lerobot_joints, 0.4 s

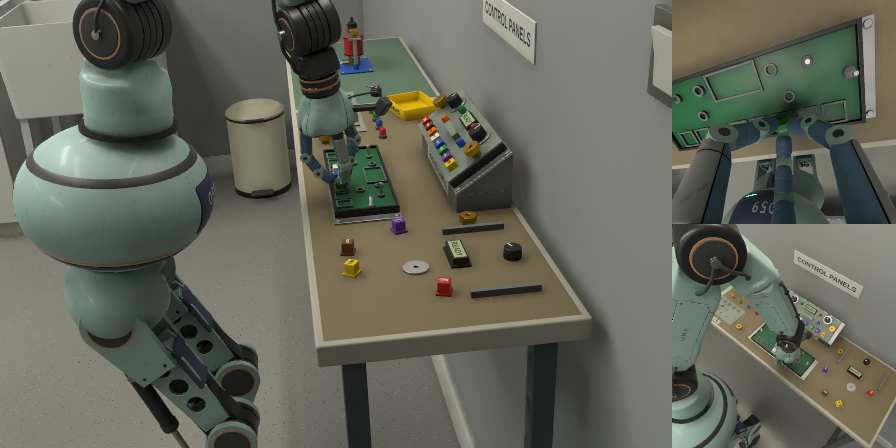R joints 30 18 137 39 20 69, 301 -136 40, 12 12 -99, -71 -69 -17, 12, tips 0 -15 146, 10 6 145, -12 7 145. Torso joints 289. Base. Camera 231 -1361 542, 4 90 -43, 99 -8 -7
{"j1.pos": 29.8, "j2.pos": 18.1, "j3.pos": 137.0, "j4.pos": 39.0, "j5.pos": 20.5, "j6.pos": 69.3, "grip.pos": 8, "thumb_x.pos": 0.0, "thumb_y.pos": -15.4, "thumb_z.pos": 145.9, "index_x.pos": 10.4, "index_y.pos": 6.2, "index_z.pos": 144.9, "middle_x.pos": -12.5, "middle_y.pos": 7.0, "middle_z.pos": 145.3, "t1.pos": 289.5, "forward.pos": 0.0, "left.pos": 0.0, "turn_left.pos": 0.0}

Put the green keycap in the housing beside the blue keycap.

{"j1.pos": 22.4, "j2.pos": 18.9, "j3.pos": 134.2, "j4.pos": 8.2, "j5.pos": 20.5, "j6.pos": 105.8, "grip.pos": 0, "thumb_x.pos": 0.0, "thumb_y.pos": -11.4, "thumb_z.pos": 144.9, "index_x.pos": 6.1, "index_y.pos": 4.2, "index_z.pos": 143.1, "middle_x.pos": -7.0, "middle_y.pos": 3.8, "middle_z.pos": 143.5, "t1.pos": 289.4, "forward.pos": -0.1, "left.pos": -0.3, "turn_left.pos": 0.0}
